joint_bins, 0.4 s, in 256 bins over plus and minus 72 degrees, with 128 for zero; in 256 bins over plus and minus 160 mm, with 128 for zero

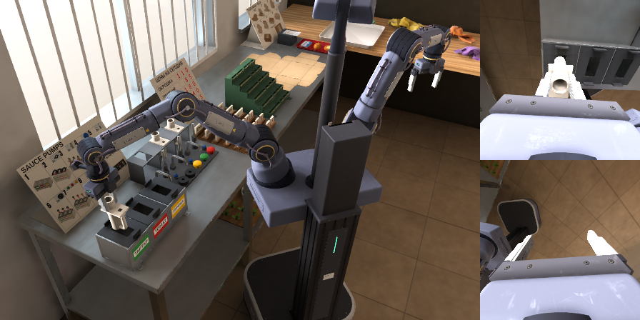R joints 42 -6 -20 87 -11 80 -62, 181 -566 377, 0 0 -100, 0 -100 0, 110. L joints 85 34 -28 50 21 83 -62, -3 758 249, 2 -6 -100, 70 -71 6, 33. Torso joints 579. Base. Camera -1102 655 1232, 75 -24 -62, -30 -95 0

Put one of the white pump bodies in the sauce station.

128 128 128 128 128 128 128 255 127 132 129 139 129 113 126 51 128 128 128 128
